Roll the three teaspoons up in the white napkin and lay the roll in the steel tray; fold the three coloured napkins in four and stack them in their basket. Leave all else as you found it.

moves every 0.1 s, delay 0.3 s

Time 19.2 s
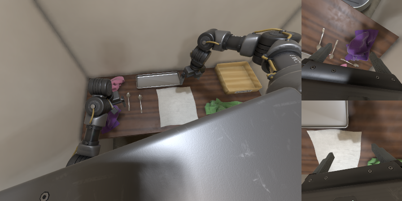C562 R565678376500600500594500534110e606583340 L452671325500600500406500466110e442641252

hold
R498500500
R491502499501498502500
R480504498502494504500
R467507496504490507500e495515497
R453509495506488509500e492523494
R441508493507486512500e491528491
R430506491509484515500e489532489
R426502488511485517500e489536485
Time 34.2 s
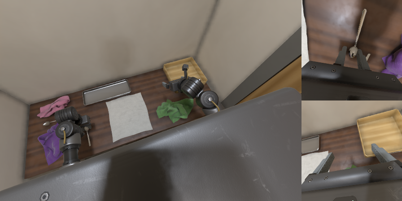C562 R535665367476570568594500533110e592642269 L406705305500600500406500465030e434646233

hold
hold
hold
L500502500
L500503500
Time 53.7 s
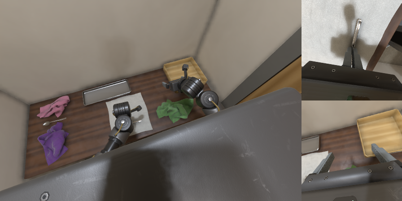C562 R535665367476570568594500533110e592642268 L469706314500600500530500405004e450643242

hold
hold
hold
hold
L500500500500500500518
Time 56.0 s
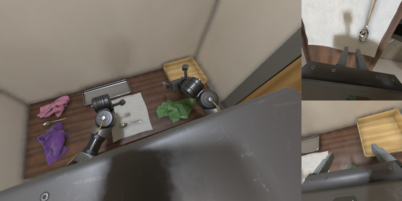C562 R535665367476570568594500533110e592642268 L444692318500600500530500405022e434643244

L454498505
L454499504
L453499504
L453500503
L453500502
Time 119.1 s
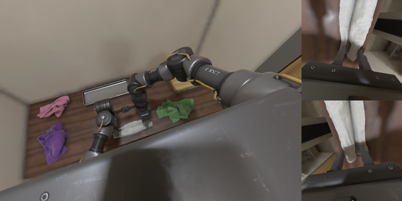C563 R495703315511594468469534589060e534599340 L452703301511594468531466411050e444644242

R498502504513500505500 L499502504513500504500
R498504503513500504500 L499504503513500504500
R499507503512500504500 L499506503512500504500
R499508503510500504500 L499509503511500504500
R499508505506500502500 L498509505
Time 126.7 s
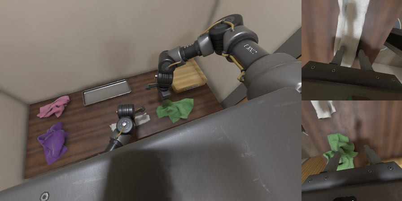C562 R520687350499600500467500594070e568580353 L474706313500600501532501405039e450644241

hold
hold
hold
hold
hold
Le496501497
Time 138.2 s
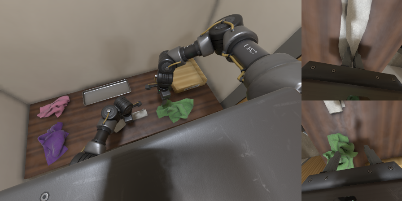C562 R520687350499600500467500594070e568580353 L469709322500600500532500405008e444641251

L499486500
L498478501500503501500
L496475502500507501500
L494477503501513501497
L492482504501517501500
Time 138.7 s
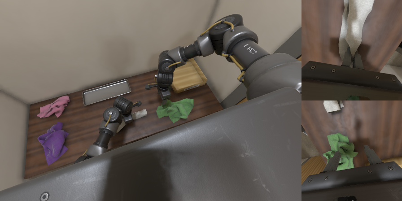C562 R520687350499600500467500594070e568580353 L469705322500600500532500405007e446642248

L491487504501519501500
L490489505501519501500
L490491505502519501500
L490492505502519501500
L490494505501519502500
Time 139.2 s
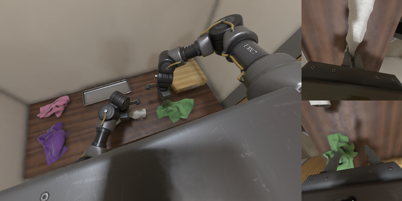C562 R520687350499600500467500594070e568580353 L465695324499600502506502400007e447642249

L491495505501519502500
L491496506501519502500
L491496506501519502500
L490496507501519503500
L490496507501519503500
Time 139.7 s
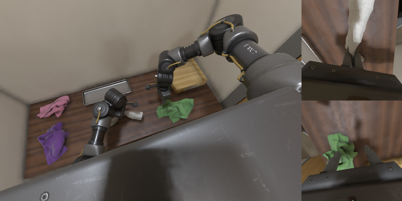C562 R520687350499600500467500594070e568580353 L460692327497600505473504404006e445641250

L490496508500518502500
L490496508500518502500
L490497508501519502500
L490497508501519502500
L491497508501518502500
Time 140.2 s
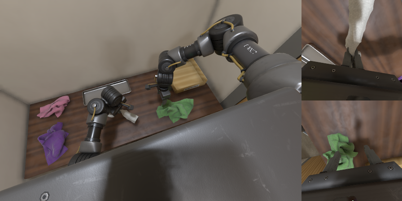C562 R520687350499600500467500594070e568580353 L455690330496600508442504418006e443640254

L491497508501519503500
L491498508501519503500
L492498508501519502500
L492499507501519502500
L492499507501519502500
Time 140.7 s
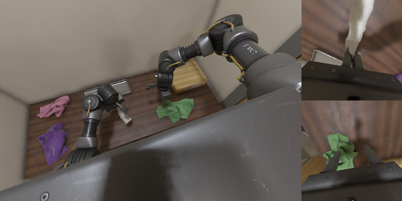C562 R520687350499600500467500594070e568580353 L450689335494599511418502442006e440639258

L492499506500518504500
L493499506500518505500
L493499506500518505500
L493500506500518505500
L492500506501518505500
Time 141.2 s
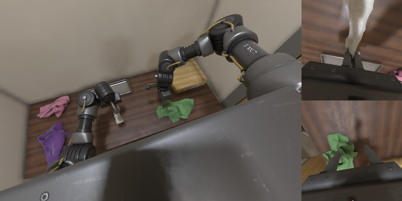C562 R520687350499600500467500594070e568580353 L446689338493599514404498472006e435637262

L493500506501518505500
L492499505500519506500
L494499506500518506500
L494499506500518505500
L494500506500518505500
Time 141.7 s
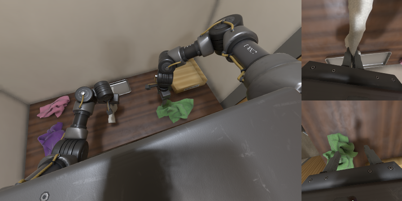C562 R520687350499600500467500594070e568580353 L443689341489598518401489504006e428634265

L493499505500518505504
L494499505501518505500
L494499505501519505500
L494500505500519506500
L494500505500518506500
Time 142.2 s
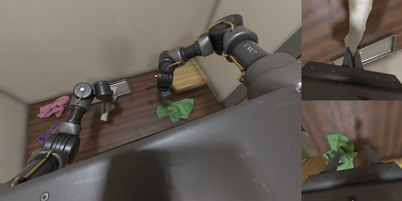C562 R520687350499600500467500594070e568580353 L439689344486597521409479536006e420630269

L495499506500518505500
L495499506501518505500
L496499505501518505500
L496500504501518505500
L496500505500519505500
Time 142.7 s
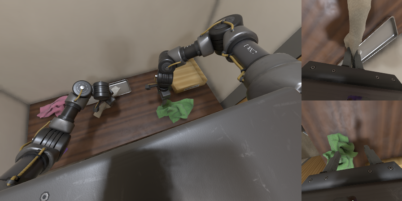C562 R520687350499600500467500594070e568580353 L436688347485595527428471563006e412625272

L495500505500519506500
L496499505500518506500
L497499504501518505500
L497500503500517505500
L498500503500514504500
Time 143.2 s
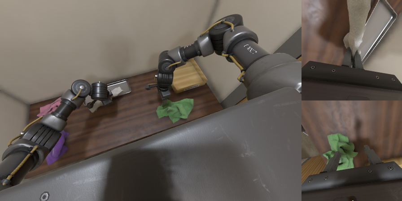C562 R520687350499600500467500594070e568580353 L434689350485593533455464582006e405621274

L498500502500510503500
hold
L500499500500502500500
L501499500
hold
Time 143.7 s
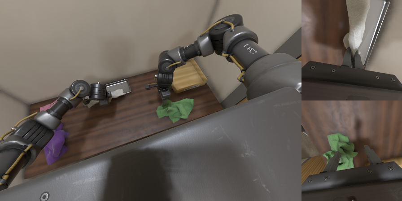C562 R520687350499600500467500594070e568580353 L433689351487592536479462590006e401618275

hold
hold
hold
hold
hold
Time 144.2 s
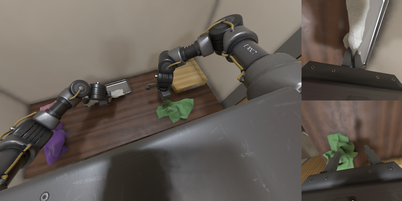C562 R520687350499600500467500594070e568580353 L433689352487592536480462590006e401617275

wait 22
L499500502501500501500
L498500505502500501500
L497499506502500501500
L497499506502500500500
L497500506502500500500
L497501505502500501500
L497500505503500501500
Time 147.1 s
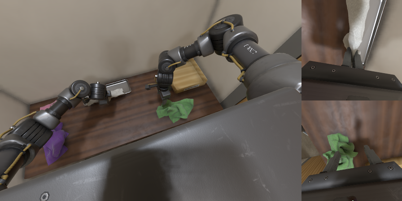C562 R520687350499600500467500594070e568580353 L432689354486591538480459589006e400617276

L497500506
L497500506502500500500
L497500506502500501500
L497500505503500501500
L497501505
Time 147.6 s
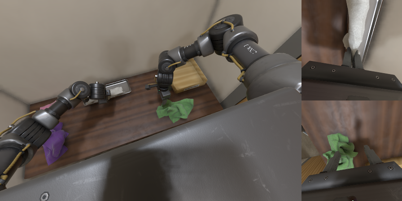C562 R520687350499600500467500594070e568580353 L431689357486590542480456588006e400616276

L498501505502500501500
L498501506502500501500
L498501506503500501500
L498501505
L498501505502500500500
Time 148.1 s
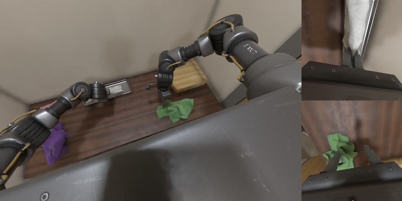C562 R520687350499600500467500594070e568580353 L429690360484588545481452586006e400615277

L498502505503500500500
L498502505503500501500
L498501505503500501500
L498501506503500501500
L498502505503500501500
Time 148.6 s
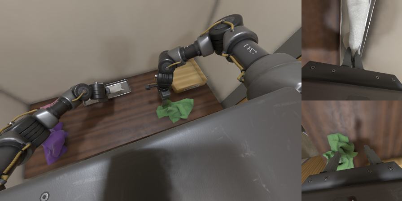C562 R520687350499600500467500594070e568580353 L428691362483586549482449584006e399615277

L498503505503500501500
L498504504503500501500
L499504504503500501500
L499503504
L499503504503500501500
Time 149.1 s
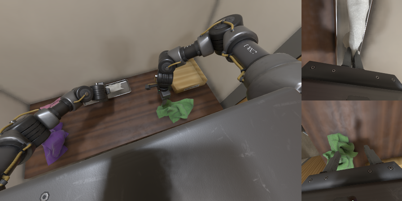C562 R520687350499600500467500594070e568580353 L427692365482583553482444581006e400615278

L499504504503500501500
L499504503503500501500
L499504503503500501500
L499504504503500501500
L499504504
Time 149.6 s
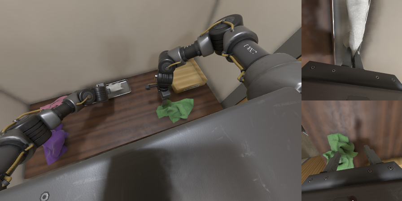C562 R520687350499600500467500594070e568580353 L426694367480580557483440578006e401615278

L499504504502500501500
L498504503503500501500
L499504503504500501500
L498504503504500501500
L499504503503501501500
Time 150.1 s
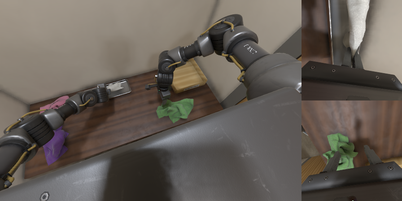C562 R520687350499600500467500594070e568580353 L426697370479577561485436575006e403615279

L499504504503500501500
L499503505503500501500
L499503504504500501500
L498503504504500502500
L498504503504500502500
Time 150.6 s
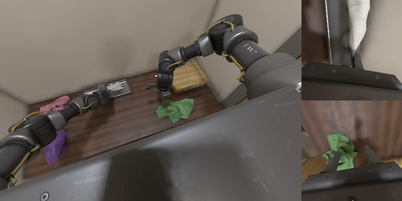C562 R520687350499600500467500594070e568580353 L425699372478573565486432572006e405616279

L499504504504500501500
L499504504504500501500
L498503505504500501500
L498503504504500502500
L499503504504500502500
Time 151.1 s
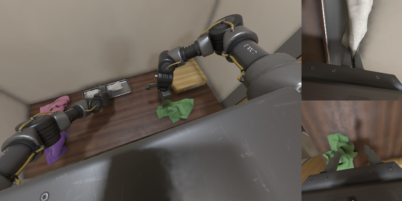C562 R520687350499600500467500594070e568580353 L424701374476568569487427567006e409618280

L499504504504500501500
L498503504504500501500
L499503504504500501500
L499503504504500502500
L498503504504500502500
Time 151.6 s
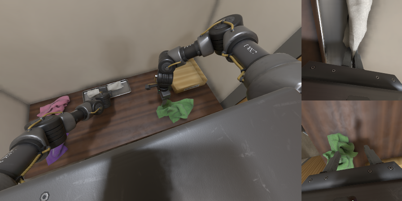C562 R520687350499600500467500594070e568580353 L423703376475562574489422562006e414620280

L500501502503500501500
hold
L500500500
hold
hold
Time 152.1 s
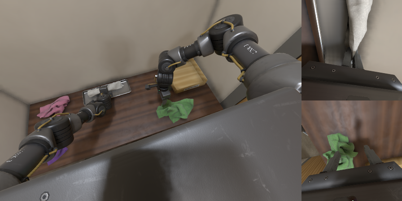C562 R520687350499600500467500594070e568580353 L423704378473558577491419558006e419621280

hold
L501500498
L501500495
L502501494
L502501494
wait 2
